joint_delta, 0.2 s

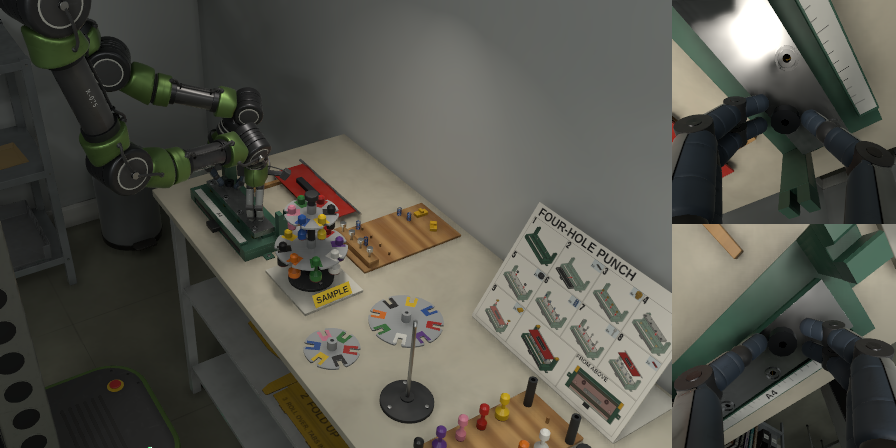R joints -13 8 74 28 -56 128, 531 -79 876, -3 -5 -100, -58 -81 6, 30, tips 0 -24 145, 12 22 147, -12 23 147. L joints -20 28 45 -13 -108 -21, 530 80 875, 4 -3 -100, -75 66 -5, 29, tips 0 24 145, 12 -22 146, -12 -22 146. Torso joints 812. Base. Camera -206 -1577 2038, 44 68 -58, 85 -53 2

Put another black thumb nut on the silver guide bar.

R521557425585302147503t500499500i500502500m500501500 L539499504699487817503t500501500i500499500m500499500 B500500500
